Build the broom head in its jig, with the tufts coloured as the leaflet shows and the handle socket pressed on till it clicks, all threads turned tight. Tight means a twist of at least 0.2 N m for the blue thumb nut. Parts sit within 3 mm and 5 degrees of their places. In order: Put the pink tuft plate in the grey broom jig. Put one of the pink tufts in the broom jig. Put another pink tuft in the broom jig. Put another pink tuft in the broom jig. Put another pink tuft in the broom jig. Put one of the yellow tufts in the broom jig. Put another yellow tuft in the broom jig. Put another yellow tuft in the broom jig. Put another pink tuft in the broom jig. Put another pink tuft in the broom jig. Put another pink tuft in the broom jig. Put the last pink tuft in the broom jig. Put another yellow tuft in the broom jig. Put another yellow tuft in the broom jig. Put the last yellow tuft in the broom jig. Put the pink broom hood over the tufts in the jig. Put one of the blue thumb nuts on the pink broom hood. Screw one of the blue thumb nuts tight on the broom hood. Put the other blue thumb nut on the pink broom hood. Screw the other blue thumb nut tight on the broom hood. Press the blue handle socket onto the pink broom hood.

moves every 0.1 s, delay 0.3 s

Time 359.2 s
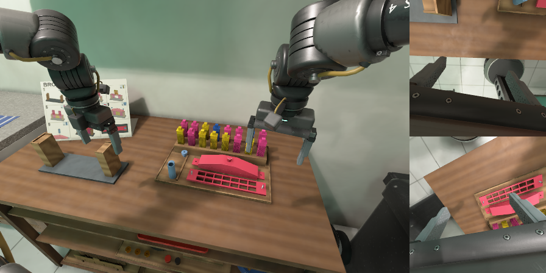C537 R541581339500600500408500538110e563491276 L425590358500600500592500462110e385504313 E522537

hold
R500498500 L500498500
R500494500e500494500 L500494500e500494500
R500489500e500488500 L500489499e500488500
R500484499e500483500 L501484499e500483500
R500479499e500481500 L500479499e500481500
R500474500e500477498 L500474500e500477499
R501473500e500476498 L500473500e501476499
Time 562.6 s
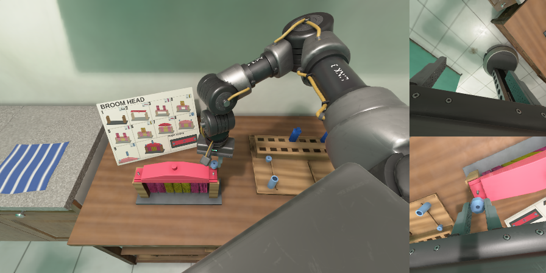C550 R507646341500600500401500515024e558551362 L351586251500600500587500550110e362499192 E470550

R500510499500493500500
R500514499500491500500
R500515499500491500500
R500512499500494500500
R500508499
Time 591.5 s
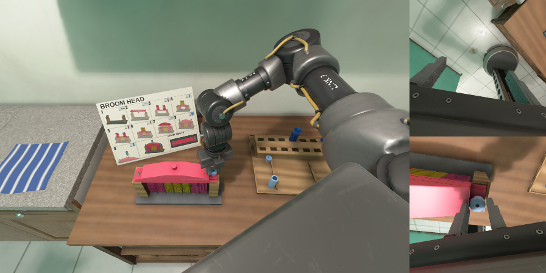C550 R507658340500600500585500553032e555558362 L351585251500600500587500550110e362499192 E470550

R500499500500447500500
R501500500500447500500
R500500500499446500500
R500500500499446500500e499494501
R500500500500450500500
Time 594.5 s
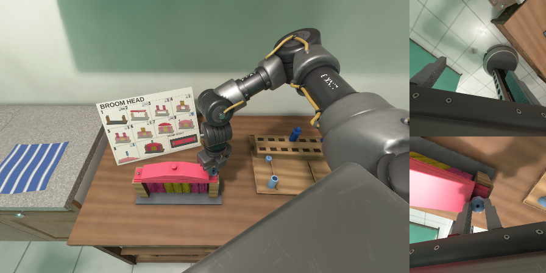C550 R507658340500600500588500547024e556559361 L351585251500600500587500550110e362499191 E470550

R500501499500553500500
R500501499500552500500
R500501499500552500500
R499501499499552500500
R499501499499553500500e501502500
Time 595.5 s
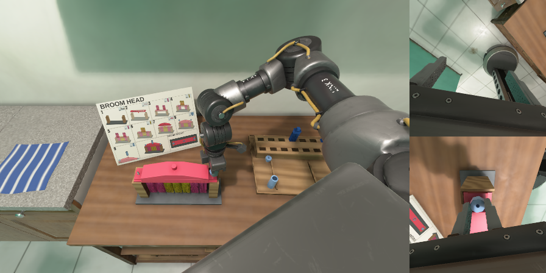C550 R507658340500600500515500401024e557563361 L351585251500600500586500550110e362499192 E470550

R500501500500501501510
R500501500499501501507
R500501499499501500500
hold
R500495500
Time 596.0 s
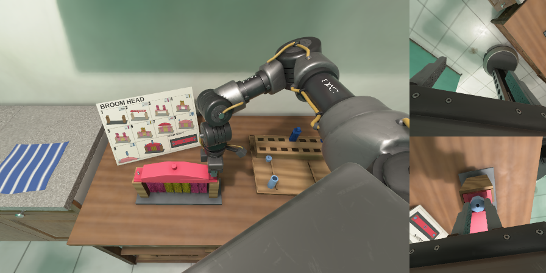C550 R507658340500600500505500400025e557563361 L351585251500600500586500550110e362499192 E470550

R500487500
R502478501e499475502
R504469502e501466502
R506471504500496500512e507472501
R509483505500489500500
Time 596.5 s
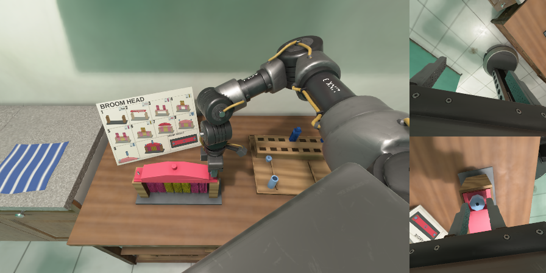C550 R507655340500600499504499400032e558562361 L351585251500600500586500550110e362499191 E470550

R512494507500478500500
R516501509500466500500
R519505511500459500500
R522507512500456500500
R524508513500456500500e524501496
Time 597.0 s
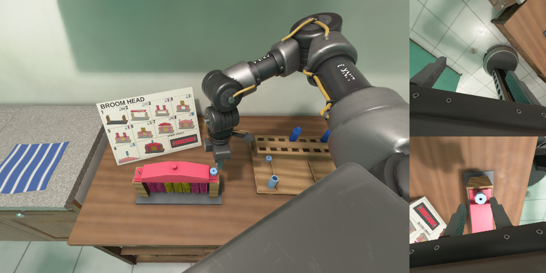C550 R511645342500600500521500402044e563551362 L351585251500600500587500550110e362499192 E470550

R525509513500455500500e524500495
R525508514500455500500e524500494 Le500501500
R524508514500455500500e524501493 Le500499500
R524508514501456500500e523501493 Le500498499
R524509514501456500500e523501493
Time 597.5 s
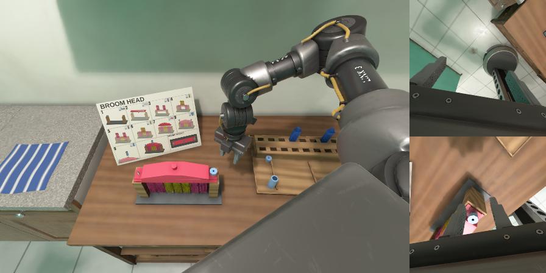C550 R523648349500600499585499447044e575551359 L351585251500600500586500550110e362499192 E470550

R525509514500455500500e522501492 Le500501500
R524508513500456500500e521501492 Le499500499
R525508513500456500500e519500492 Le499499500
R524508513500455500500
R523508513500455500500e518506491 Le500500499
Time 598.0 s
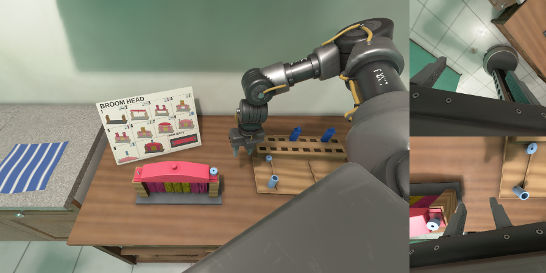C550 R536652357500600500596500527044e587551355 L351585251500600500586500550110e362498191 E470550

R521509512500455500500e517509491
R519508511500461500500e513505493
R516507509500469501500e509501495
R520510510500480500500
R527516516501491500500
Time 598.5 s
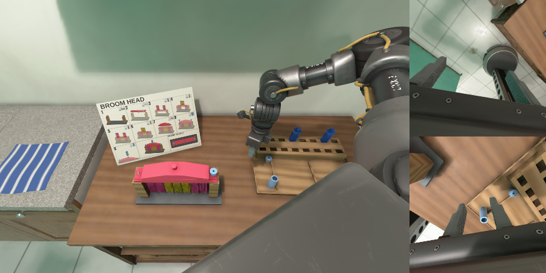C550 R548658363501600500545500589044e597554351 L351585251500600500586500550110e362499191 E470550

R534523520e515514490
R539528521
R536530520
R528531516
R519532511
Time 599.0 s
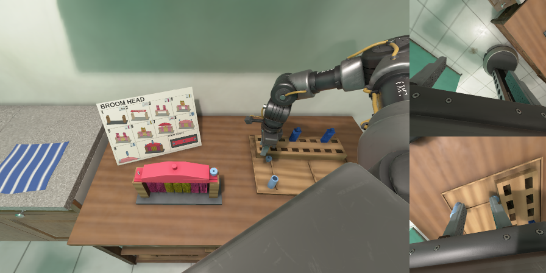C550 R562665371500600500515500599044e603557348 L351585251500600500587500550110e362499192 E470550

R511532506
R506527503
R503520501
R501512500
hold
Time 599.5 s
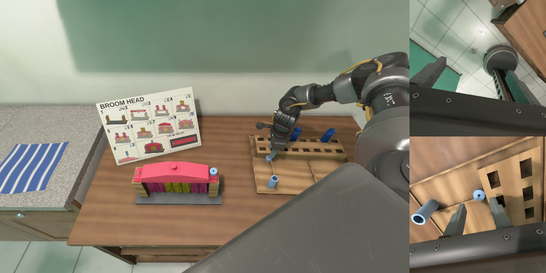C550 R575682379500600500515500599044e602566347 L351585251500600500586500550110e362499191 E470550

hold
hold
hold
R500504501500502500496
R500509501500504500500
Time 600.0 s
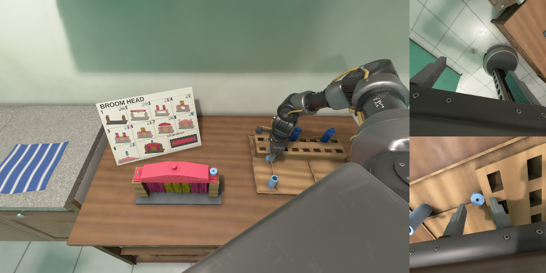C550 R576688379500600500515500599044e599570348 L351585251500600500586500550110e362499191 E470550

R500512500500504500500
R499515497499502500500
R500519498498501500500
R500521498
hold
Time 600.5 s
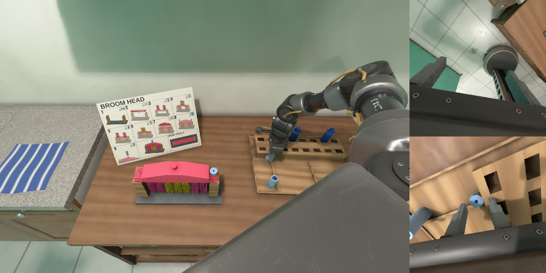C550 R576689380500600502519498598040e599571349 L351585251500600500587500550110e362499192 E470550

R500521498495500501460
hold
hold
hold
hold
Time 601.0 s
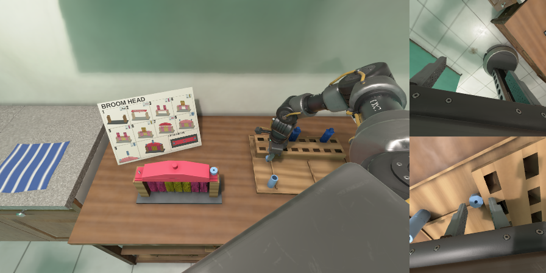C550 R576690382501600504521495598040e599572350 L351586251500600501587499550110e363499194 E470550

R500521495
hold
R501502501500500500511 L501500503
hold
R501503504
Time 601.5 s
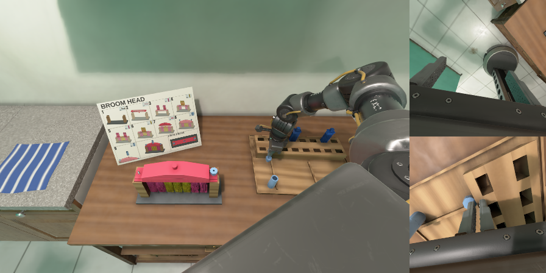C550 R576689384501600505522495597002e599572349 L351585251500600500587500550110e362499192 E470550

hold
hold
R499497499
R499492499499502500520
R500492500499512501500
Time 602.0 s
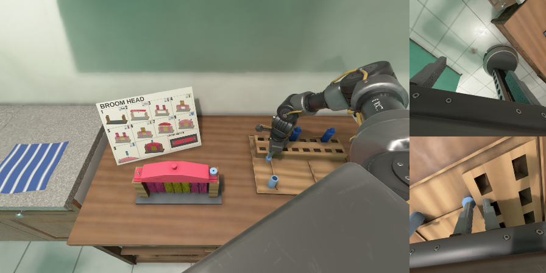C550 R576689383501600506522493597020e599571348 L351585251500600500586500550110e362499192 E470550

R501495498499523501500
R500498496499531501500
R499500496499536501500
R499501497499538502500
R499502496499538502500
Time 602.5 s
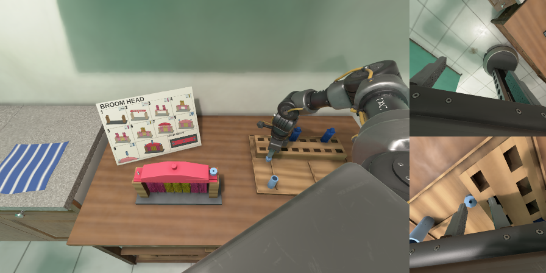C550 R576686382501600505544495590040e600570347 L351585251500600500586500550110e362499191 E470550

R499502496498538501500
R499501496498537501500
R499501496499535502500
R499501497499531501500e502501498
R500501498499523501500
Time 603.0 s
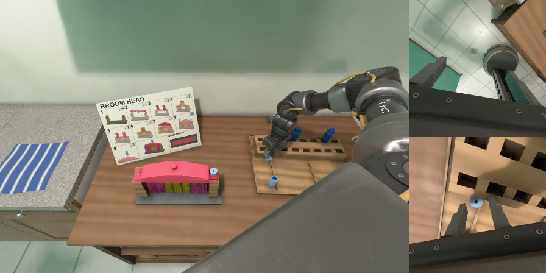C550 R575687380501600501594499533040e602574345 L351585251500600500586500550110e362499191 E470550

R499500499500514501500
R500500499500507500500
hold
hold
R500505500
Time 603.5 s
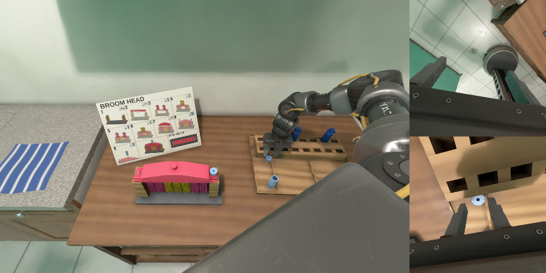C550 R575687379499600500600501497040e603574344 L351585251500600500586500550110e362499191 E470550

R500510500
R500513500500499499500
R501514500
R500512500
R500508500
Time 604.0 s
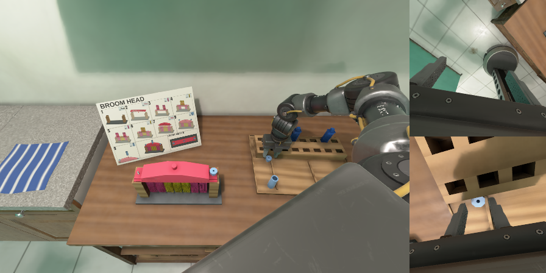C550 R575690379499600500600501497040e602576345 L351585251500600500587500550110e362499192 E470550

R500504500
R500501500501500500460
R500500499
hold
hold
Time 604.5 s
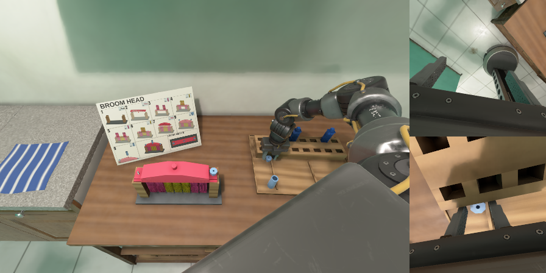C550 R575694379500600500600500497040e599579345 L351585251500600500587500550110e362499191 E470550

R500499501
R500492500
R500483500
R500468500
R500456500
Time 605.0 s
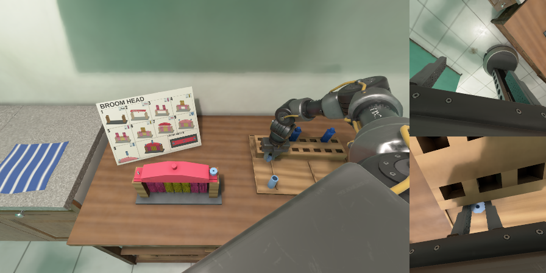C550 R575693379500600501600500497025e600578345 L351585251500600500586500550110e362499191 E470550

R500448500
R501445499
R500444500e514472495
R499445499
R494448498
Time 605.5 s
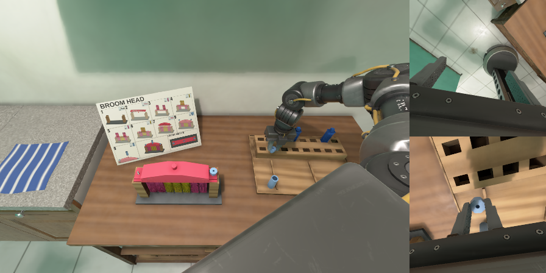C550 R575673379500600501600500497025e608568343 L351585251500600500586500550110e362499192 E470550

R488453497
R482465496499497500500
R479477494499491500500
R472486492499480500500e488492510
R465491491499470500500e481487515
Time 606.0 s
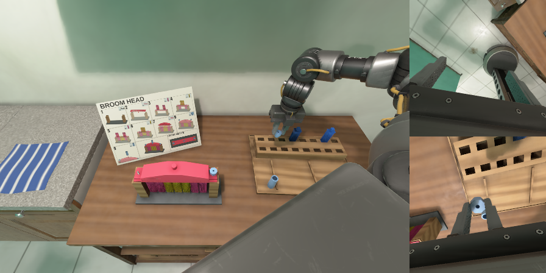C550 R571644378500600501600500499025e614555340 L351585251500600500586500550110e362499192 E470550

R457495489500466500500e474487520
R450498486500465500500e466488522 Le500498500
R447500484500466500500e460490522
R446500485500466500500e458492522
R446499485500467500500
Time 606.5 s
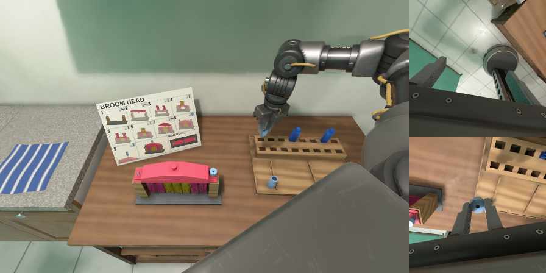C550 R553641373500600500590500543025e606552346 L351586251500600500587500550110e362499192 E470550

R447500485499467500500
R447500485499467500500
R446500485500466501500
R447500485500466501500
R447500485500467500500e447495507
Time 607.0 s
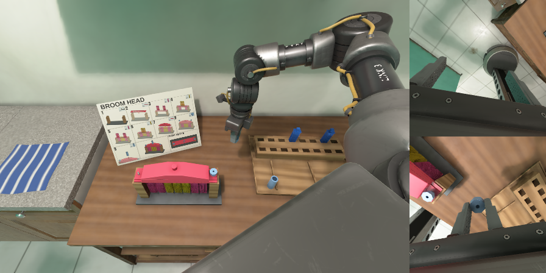C550 R525641365500600500547500588025e582548357 L351586251500600500586500550110e362499192 E470550

R446500485500467500500
R446499485500467500500
R447499485500466501500
R447500485500466501500
R447500485500467500500
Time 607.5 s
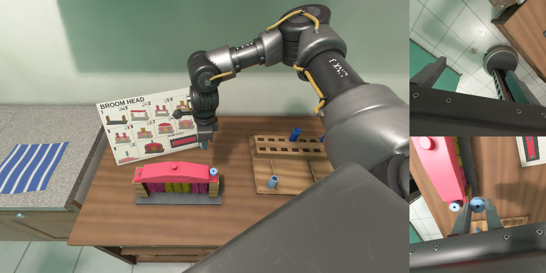C550 R496641357500600500485500599025e553547362 L351585251500600500586500550110e362499192 E470550

R447500485500467500500
R446499485500466501500
R447499485500466501500
R449499486500468500500
R452500486501470500500
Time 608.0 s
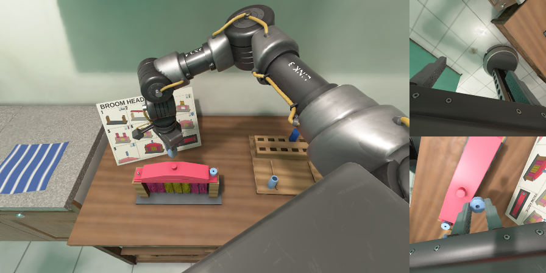C550 R467641348500600499430501571025e524546357 L351585251500600500586500550110e362499192 E470550

R462500489501474501500
R472501492500478501500
R479506495500485501500
R485511496500492500500
R491513497500496500500
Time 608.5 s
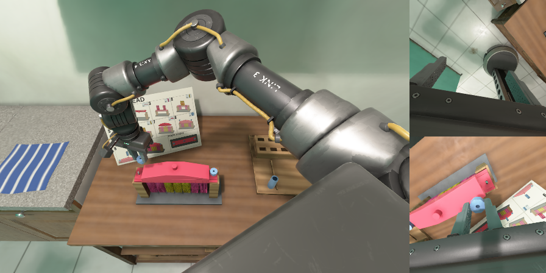C550 R443641342500600500403500524025e500545345 L351586251500600500587500550110e363499192 E470550

R496512499
R500507500
hold
hold
hold
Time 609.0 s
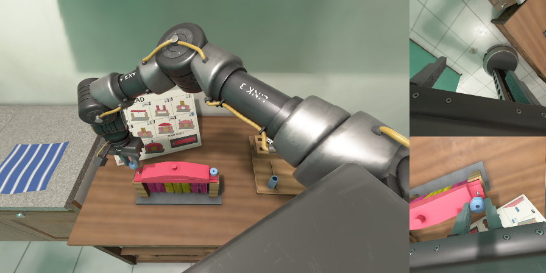C550 R437646340500600500401500512025e492548339 L351586251500600500587500550110e362499192 E470550

R500505501
R500511501
R500515501
R499514501
R500511501
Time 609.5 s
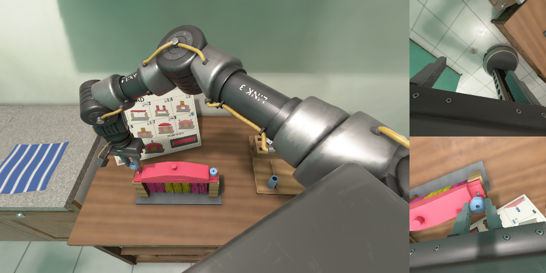C550 R437648340500600500401500512025e491549339 L351586251500600500586500550110e362499192 E470550

R501508500
R500506500
R500506500
R500505500
R500504500
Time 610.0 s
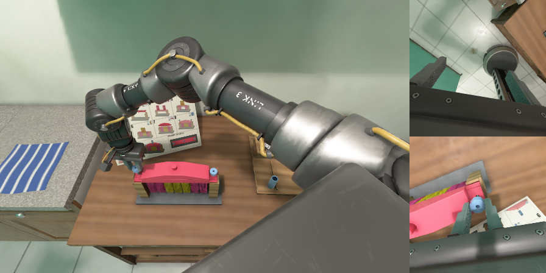C550 R437654341500600500401500512025e491554338 L351586251500600500586500550110e362499192 E470550

hold
hold
R500500499
hold
hold
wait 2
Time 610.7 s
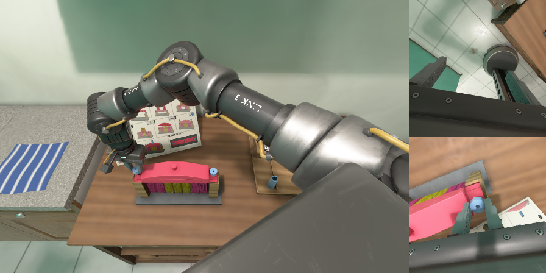C550 R437656341500600500401500512025e490556338 L351586251500600500586500550110e362499192 E470550

R500501500
R500503500
R500504500
R500503500500504500500
R500502500500522500500
R500501500500542501500
R500500500500552501500
R500500500500553500500
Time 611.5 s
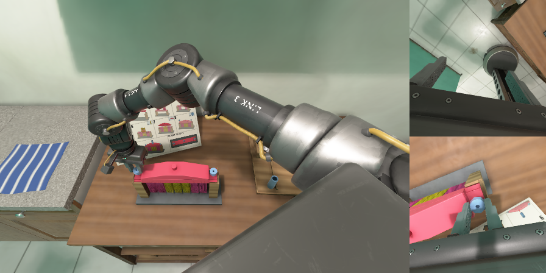C550 R437657341500600500401500514025e490557337 L351586251500600500586500550110e362499192 E470550

R500500500500553500500
R500500500500553500500
R500500500500553500500e502504501
R500500500500554500500e499498500
R500500500500553500500
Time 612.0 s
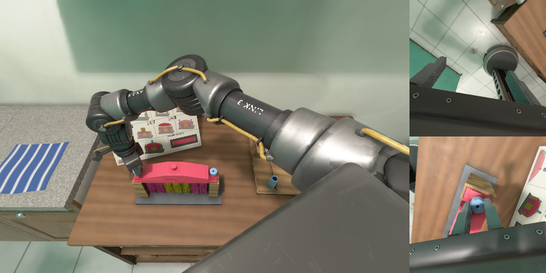C550 R437658340500600500449500586025e492564338 L351586251500600500586500550110e362499192 E470550

R500500500500553500500e500501500
R500500500500552500500e498497500
R500500500500553500500e498499500
R500500500500554500500e499501500
R500500500500554500500e499499500
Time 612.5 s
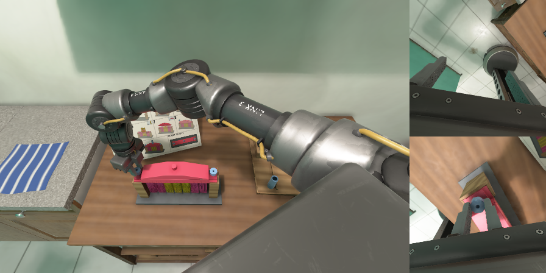C550 R437658341500600500544500590024e493565339 L351585251500600500587500550110e362499192 E470550

R500500500500554500500e499498500
R500500500500553500500
R500500500500553500500e500501500
R500500500500553500500e498497499
R500500500500553500500e497500499
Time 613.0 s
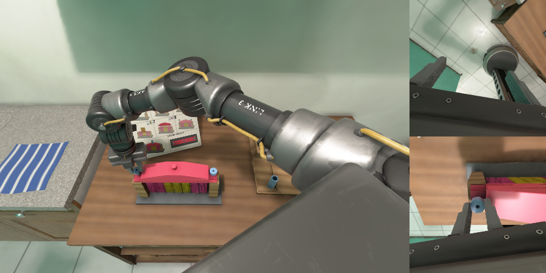C550 R437657341500600500599500511024e492564339 L351585251500600500586500550110e362498192 E470550

R500500500500553500500e500501500
R500500500500553500500e499500500
R500500500500553500500e498499499
R500500500500554500500e499500499
R500500500500554500500e501500500
